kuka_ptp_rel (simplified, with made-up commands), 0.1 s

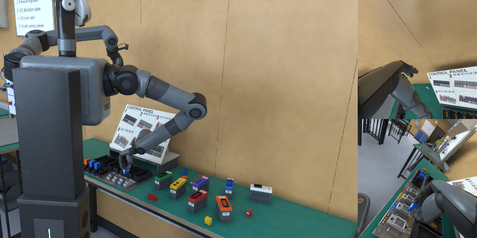R joints 14 74 -77 121 6 -16 37, 335 -155 85, 1 5 -100, 56 83 4, 8, tips 17 33 123, 24 58 124, 6 57 124, -14 42 56. L joints 107 40 -75 76 -102 81 -120, 605 -51 551, 0 0 -100, -100 0 0, 96, tips 17 13 122, 29 -106 123, 6 -107 125, -18 -107 121. Torso joints 814. Base. Camera -993 -453 694, 97 2 -24, 4 -100 4

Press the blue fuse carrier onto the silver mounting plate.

R: PTP_REL {A1 -0.02, A2 -1.28, A3 -0.21, A4 -0.66, A5 -0.23, A6 -0.52, A7 -0.25}
R: GRIP(0.0)
